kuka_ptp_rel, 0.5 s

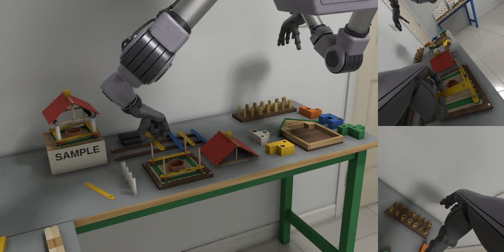R joints 14 -3 117 -3 -94 -1, 511 -259 317, 0 0 -100, 100 0 0, 96, tips 15 -12 123, 26 105 124, 5 106 125, -16 106 122, -40 102 103. L joints -24 52 104 86 -63 -79, 281 406 121, 0 0 -100, -24 97 0, 4, tips 15 -31 108, 22 -57 109, 5 -45 64, -12 -42 57, -27 -39 52. Torso joints 638. Base. Camera -826 727 628, 86 -34 -37, -39 -92 -5

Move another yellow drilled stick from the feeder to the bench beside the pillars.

R: PTP_REL {A1 -0.04, A2 -0.05, A3 0.01, A4 -0.04, A5 0.01, A6 -0.02}
L: PTP_REL {A1 -3.28, A2 3.97, A3 -2.31, A4 1.36, A5 15.13, A6 13.49}
L: GRIP(0.0)
